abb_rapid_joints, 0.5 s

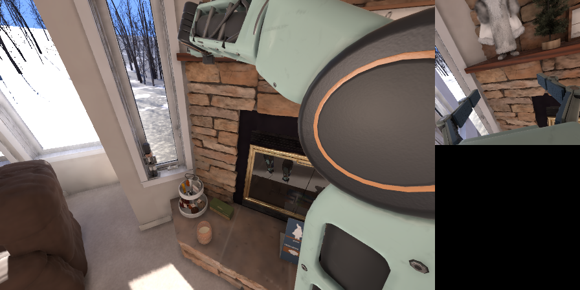R joints -6 5 22 77 -71 39 -111, 671 139 1247, 98 -15 -12, -15 -99 -1, 138. Torso joints 386. Base. Head 0 31. Camera 10 135 1230, 86 0 -51, 0 -100 0
MoveAbsJ [-6.2,5.4,22.3,77.3,-71.0,39.3,-110.8], vmax, fine, tool0;
g_MoveTo 137.6;
Set_torso [385.9];
Set_base [0.0,0.0,0.0];
Set_head [0.0,31.0];

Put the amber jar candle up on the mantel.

MoveAbsJ [-6.5,5.6,22.2,76.3,-70.2,39.8,-112.0], vmax, fine, tool0;
Set_torso [332.8];
Set_base [0.1,0.2,0.0];
